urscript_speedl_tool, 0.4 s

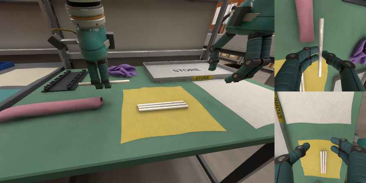R 234 92 258, -2 100 9, 16 9 -98, 50, tips 0 -34 145, 12 33 147, -12 34 147. L -97 128 270, -5 95 30, -13 -30 95, 5, tips 0 12 145, 12 -11 146, -12 -10 147. Base. Head -9 31. Camera 201, 0 52 85, 100 0 0

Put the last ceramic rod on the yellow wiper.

speedl(in_tool([0.000, 0.000, 0.000, 0.00, 0.00, 0.00]), a=5) # right
rq_move(154) # right
set_thumb([0.000, 0.000, 0.000]) # right
set_index([0.000, 0.000, 0.000]) # right
set_middle([0.000, 0.000, 0.000]) # right
speedl(in_tool([-0.124, -0.117, -0.031, 0.00, 0.00, 0.00]), a=5) # left
rq_move(255) # left
set_thumb([0.000, 0.000, 0.000]) # left
set_index([0.000, 0.000, 0.000]) # left
set_middle([0.000, 0.000, 0.000]) # left
set_base([0.000, 0.000, 0.000])
set_head([0.00, 0.00])
